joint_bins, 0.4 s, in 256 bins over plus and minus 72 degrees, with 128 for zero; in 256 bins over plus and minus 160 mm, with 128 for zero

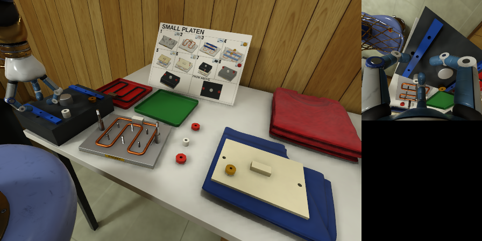R joints -29 35 18 113 -19 34 61, 368 294 96, 1 0 -100, 100 -3 1, 41, tips 0 -33 138, 23 13 132, -23 13 132. Torso joints 578. Camera 109 -271 416, 74 30 -60, 42 -90 7

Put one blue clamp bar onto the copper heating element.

128 128 128 128 128 128 128 56 128 135 123 121 125 125 134 125 125 128
